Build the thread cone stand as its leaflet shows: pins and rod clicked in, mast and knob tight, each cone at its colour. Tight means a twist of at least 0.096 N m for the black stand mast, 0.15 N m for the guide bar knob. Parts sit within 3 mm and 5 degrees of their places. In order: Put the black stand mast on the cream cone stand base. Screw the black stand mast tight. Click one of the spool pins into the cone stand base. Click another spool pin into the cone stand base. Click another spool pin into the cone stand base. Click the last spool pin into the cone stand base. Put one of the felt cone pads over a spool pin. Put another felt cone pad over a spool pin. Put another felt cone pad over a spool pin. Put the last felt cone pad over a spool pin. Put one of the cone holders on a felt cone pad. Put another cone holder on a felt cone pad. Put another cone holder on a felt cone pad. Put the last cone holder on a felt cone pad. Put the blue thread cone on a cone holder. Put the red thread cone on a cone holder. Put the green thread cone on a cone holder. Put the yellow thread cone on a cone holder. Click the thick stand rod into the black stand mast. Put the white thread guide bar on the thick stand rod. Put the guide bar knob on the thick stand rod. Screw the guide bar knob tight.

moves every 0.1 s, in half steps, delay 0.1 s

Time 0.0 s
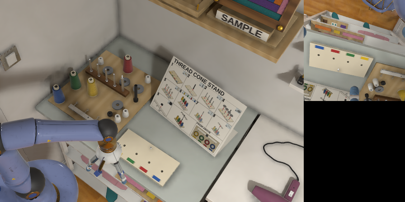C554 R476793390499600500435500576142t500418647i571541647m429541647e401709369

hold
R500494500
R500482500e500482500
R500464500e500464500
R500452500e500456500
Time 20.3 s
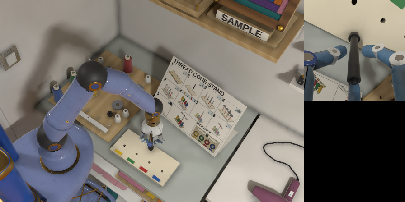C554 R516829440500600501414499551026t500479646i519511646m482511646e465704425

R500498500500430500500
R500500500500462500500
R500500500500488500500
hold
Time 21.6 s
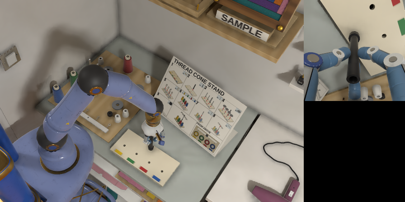C554 R516829440499600502401499511014t500485647i512507647m487508647e466704421

Rt500503499i496498498m505497498
Rt500510496i489494493m513492493
R500500500500502500500t500513494i485492490m517490490
R500500500500518500500
R500500500502538501500
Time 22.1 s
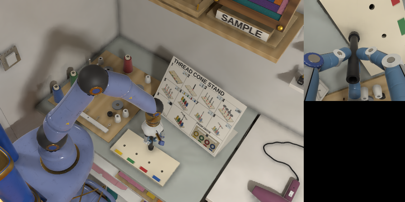C554 R516829440499600502401499513010t500486646i510506646m488507646e466704421

R500500500501568503500m515490491
R500500500499594502500
R500500500499606502500t500513493i484492490m516489489
R500500500501608503500t500514492i482490488m518487487
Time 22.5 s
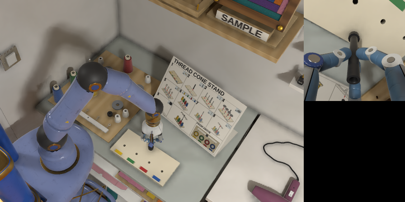C554 R516829440500600502423498564010t500486646i510506646m489508646e465704424

R500500500500610504500t500516491i480490486m520486486
R500500500498610504500
R500500500499608502500e490504535
R500500500501608503500t500515492
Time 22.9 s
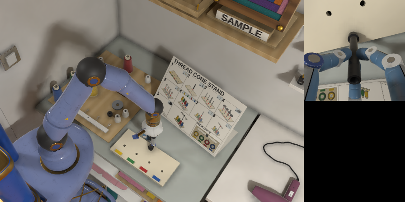C554 R516829440499600502495498600010t500487646i510506646m489508646e464705430

R501500498501610503500
R501500498498610504500
R501500498498608504500
R499500497501608503500
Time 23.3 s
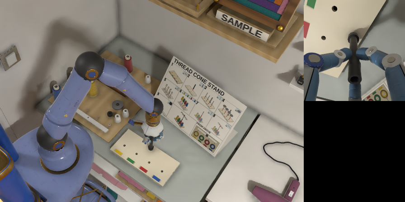C554 R516829440499600502570499571010t500487646i510506646m489508646e462706436

R499500497501608503500
R498500499500608504500
R498500499498608504500i479490486m519484486e490512539
R498500499499608502500
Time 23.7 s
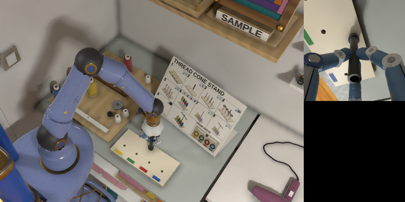C554 R516829440499600502600501498010t500487646i511506646m489508646e460707442

R496500498501608503500
R496500498501610503500
R496500498500608504500
R496500498500608504500e491522542
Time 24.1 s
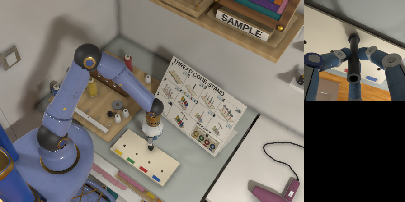C554 R516829440500600502566502425010t500487646i511506646m489508646e458710450

R496502500498608504500
R496502500498608504500
R496502500501610503500
R496502500501608503500i478491486m518484486
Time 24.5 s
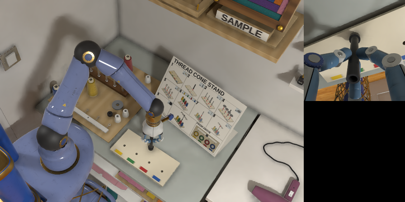C554 R516829440500600502490502401010t500487646i511505646m489508646e457715459

R495502502500608504500
R495502502500604504500e492532540
R495502502498580504500
R495502502499552502500
